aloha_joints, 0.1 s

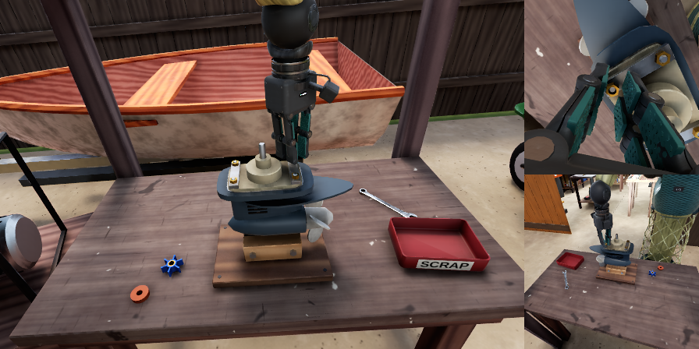R joints 135 -7 -11 104 23 -34 105, 740 -269 264, 0 0 -100, -80 60 0, 18. Torso joints 703. Base. Camera 236 -330 553, 80 20 -56, 20 -98 -7
[2.364, -0.117, -0.194, 1.822, 0.399, -0.593, 1.826, 0.16, 0.703, 0.000, 0.000, 0.000]

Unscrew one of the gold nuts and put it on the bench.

[2.346, -0.176, -0.247, 1.823, 0.533, -0.618, 2.049, 0.16, 0.703, 0.000, 0.000, 0.000]
